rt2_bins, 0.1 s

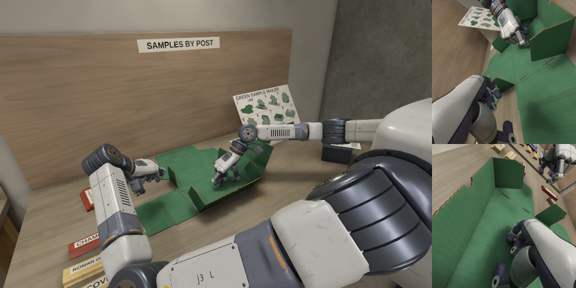R 568 92 -2, 1 -1 -100, 8 100 -1, 25, tips 16 19 106, 17 74 106, 6 44 73, -10 41 65, -21 40 59. L 609 368 79, 30 -3 -95, -33 93 -14, 29, tips 16 -16 107, 16 -77 107, 6 -44 74, -10 -41 66, -21 -39 59. Base. Camera -16 465 508, 78 -45 -43, -52 -86 -5

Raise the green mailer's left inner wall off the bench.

0 128 128 128 128 128 128 182 128 128 128 128 128 128 128 128 128 128 128 128 128 128 128 118 138 117 128 130 126 179 128 128 128 128 128 128 128 128 128 128 128 128 128 128 128 128 128 128
